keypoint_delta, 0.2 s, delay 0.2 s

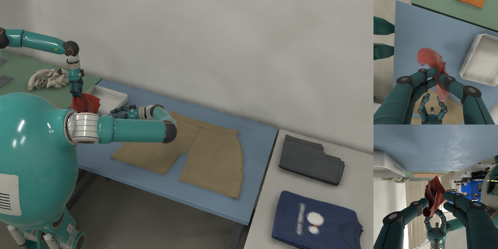R -264 1159 1584, -96 25 14, -14 1 -99, 28, tips 0 -23 145, 12 22 147, -12 22 147. L -423 1071 1610, 8 100 -3, 14 2 99, 0, tips 0 12 145, 12 -5 145, -12 -4 146. Base. Camera 2093, 5 60 80, 100 -9 0

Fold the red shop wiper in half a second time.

R502510498501484514495484506t500500499i500500499m500500499 L487498510520497497519498498t500490495i500506498m500509496 B500500500
